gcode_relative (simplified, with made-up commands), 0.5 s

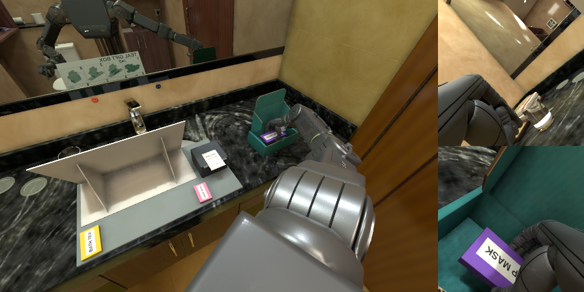R 301 -754 48, 0 0 -100, 92 -39 0, 50, tips 12 10 104, 17 72 105, 4 73 105, -11 73 103, -23 69 92. L 466 239 136, 70 3 -71, -71 -3 -70, 0, tips 18 -36 68, 15 -37 103, 5 -37 63, -8 -34 56, -19 -33 50. Base. Head -53 45. Camera 100 -67 648, 43 -56 -71, -80 -60 0

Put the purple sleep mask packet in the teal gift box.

T1 G91 G1 X1.1 Y0.2 Z-21.3 A0.0 B0.0 C0.0 S35.7
T1 M100 (thumb) 1.5 0.1 0.5
T2 G91 G1 X0.3 Y0.1 Z-0.2
